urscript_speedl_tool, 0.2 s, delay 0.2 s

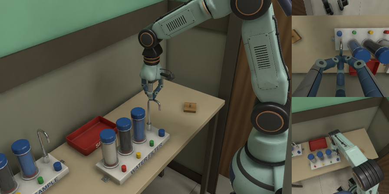R 12 585 918, 0 100 0, -93 0 -36, 0, tips 0 -5 147, 5 6 148, -6 4 146. Base. Camera 1619, -1 54 84, 100 2 0

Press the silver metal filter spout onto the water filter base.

speedl(in_tool([0.000, 0.000, 0.000, 0.00, 0.00, 0.00]), a=5)
rq_move(218)
set_thumb([0.000, 0.002, -0.006])
set_index([0.000, 0.000, 0.000])
set_middle([0.003, -0.002, -0.005])
set_base([0.000, 0.000, 0.00])
